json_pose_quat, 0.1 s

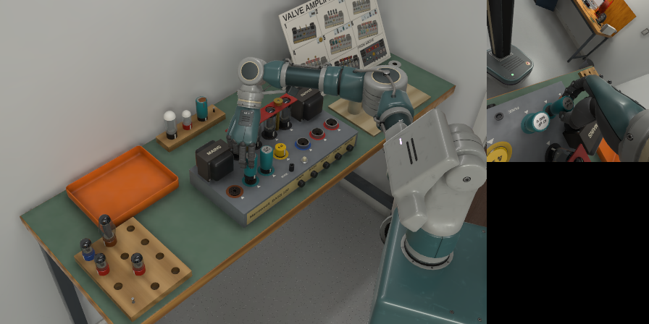R 474 -402 145, 0 1 -100, -9 100 1, 26, tips 15 26 124, 25 68 125, 6 66 125, -10 43 56, -22 42 51. Base. Camera 151 604 1175, 23 -67 -70, -95 -32 0
{"arm": {"position": [0.474, -0.402, 0.145], "rotation": [0.000, 0.046, -0.999, -0.003], "gripper": 0.026, "thumb": [0.015, 0.026, 0.124], "index": [0.025, 0.068, 0.125], "middle": [0.006, 0.066, 0.125], "ring": [-0.010, 0.043, 0.056], "little": [-0.022, 0.042, 0.051]}, "base": [0.000, 0.000, 0.000]}

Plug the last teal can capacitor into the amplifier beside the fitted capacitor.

{"arm": {"position": [0.475, -0.403, 0.141], "rotation": [0.005, 0.040, -0.999, -0.007], "gripper": 0.011, "thumb": [0.019, 0.060, 0.111], "index": [0.022, 0.050, 0.119], "middle": [0.006, 0.051, 0.118], "little": [-0.021, 0.041, 0.051]}}
